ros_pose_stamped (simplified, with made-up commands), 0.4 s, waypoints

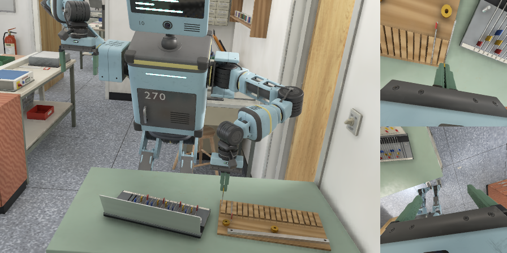R 364 -292 1171, 0 0 -100, 0 -100 0, 110. L 492 283 828, 1 1 -100, -4 -100 -1, 2. Base. Camera 1640 227 1477, -93 -7 -35, -10 99 8
right_pose: {position: {x: 0.3643, y: -0.2921, z: 1.1711}, orientation: {x: -1.000, y: 0.000, z: -0.001, w: 0.000}}
right_gripper: {position: 0.1100}
left_pose: {position: {x: 0.4922, y: 0.2828, z: 0.8284}, orientation: {x: -1.000, y: 0.020, z: -0.006, w: 0.006}}
left_gripper: {position: 0.0015}
base: {forward: 0.0000, left: 0.0000, turn_left: 0.000}

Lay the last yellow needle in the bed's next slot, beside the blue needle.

right_pose: {position: {x: 0.3646, y: -0.2927, z: 1.1706}, orientation: {x: -1.000, y: 0.000, z: -0.001, w: 0.000}}
left_pose: {position: {x: 0.5154, y: 0.1245, z: 0.8394}, orientation: {x: -0.999, y: 0.048, z: -0.001, w: 0.004}}
left_gripper: {position: 0.0001}
